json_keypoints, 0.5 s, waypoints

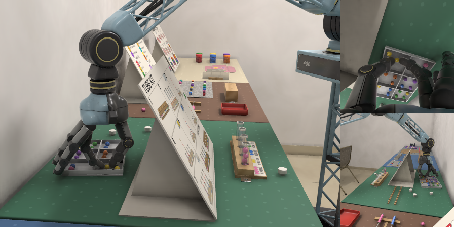R 909 159 28, -2 0 -100, 100 0 -2, 9, tips 0 -17 176, 30 116 164, 0 15 178, -30 116 165. Base. Camera 1054 1055 402, -31 -91 -27, -95 32 1
{"arm": {"points": [911.5, 159.2, 147.9, 895.1, 159.4, 28.2, 923.7, 159.3, 27.7], "thumb": [0.0, -17.3, 176.4], "index": [30.3, 116.0, 163.9], "middle": [0.0, 14.6, 178.1], "ring": [-30.3, 115.5, 164.6]}, "base": [0.0, 0.0, 0.000]}

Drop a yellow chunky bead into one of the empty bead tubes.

{"arm": {"points": [884.4, 132.0, 330.7, 872.8, 130.0, 210.8, 892.6, 133.2, 210.6], "thumb": [0.0, -15.1, 175.6], "index": [30.3, 115.6, 164.2], "middle": [0.0, 12.0, 177.4], "ring": [-30.3, 115.7, 164.0]}, "base": [0.2, 0.0, 0.000]}
